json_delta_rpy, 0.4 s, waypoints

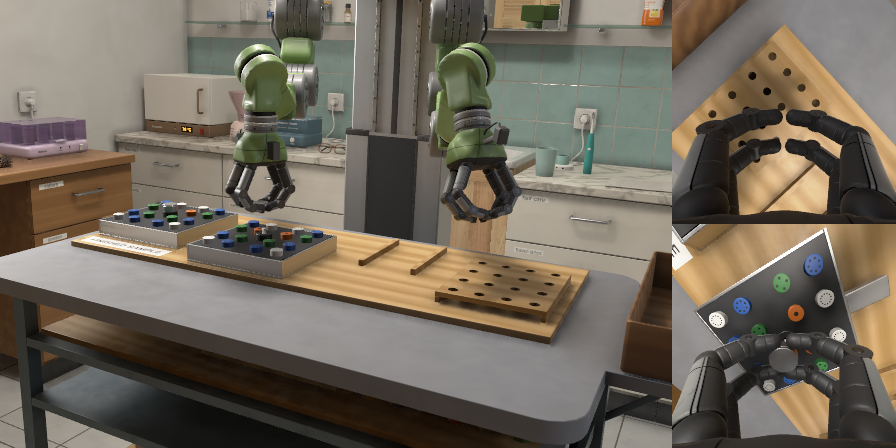R 560 12 96, 0 0 -100, -90 43 0, 4, tips 19 -10 129, 18 10 130, -18 6 128, -18 -10 130. L 530 420 127, 27 27 -93, 72 -70 0, 2, tips 18 9 130, 18 -9 130, -18 -10 131, -18 9 131. Base. Camera 1613 719 390, -86 -45 -24, -47 88 3

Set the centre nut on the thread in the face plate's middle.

{"right": {"position": {"x": -2.5, "y": 8.4, "z": -26.3}, "rotation": {"roll": 0.2, "pitch": -0.3, "yaw": 1.5}, "grip": 0.00, "thumb": {"thumb_x": -0.1, "thumb_y": 3.3, "thumb_z": -2.1}, "index": {"index_x": 0.0, "index_y": -9.9, "index_z": -6.1}, "middle": {"middle_x": 0.0, "middle_y": -6.3, "middle_z": -4.2}, "ring": {"ring_x": 0.0, "ring_y": 11.4, "ring_z": -6.2}}, "left": {"position": {"x": -0.2, "y": -0.4, "z": 0.0}, "rotation": {"roll": -0.1, "pitch": 0.0, "yaw": -0.4}, "thumb": {"thumb_x": 0.0, "thumb_y": 0.1, "thumb_z": 0.0}, "index": {"index_x": 0.0, "index_y": 0.0, "index_z": -0.3}, "middle": {"middle_x": 0.0, "middle_y": 0.3, "middle_z": -0.2}, "ring": {"ring_x": 0.0, "ring_y": -0.2, "ring_z": -0.2}}, "base": {"forward": 0.1, "left": 0.0, "turn_left": 0.0}}
